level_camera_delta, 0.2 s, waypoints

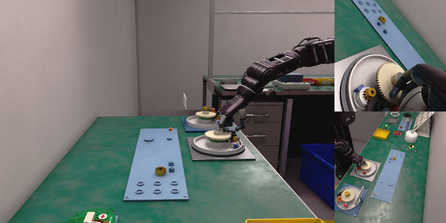R 205 280 837, 4 100 4, -97 5 -24, 10, tips 15 23 90, 15 55 91, 6 37 62, -9 34 55, -18 33 50. Base. Camera 332, 0 24 97, 100 1 0

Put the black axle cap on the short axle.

R500500500500500500501t499500500i500500500m500500500r500500499l500500500 B500500500
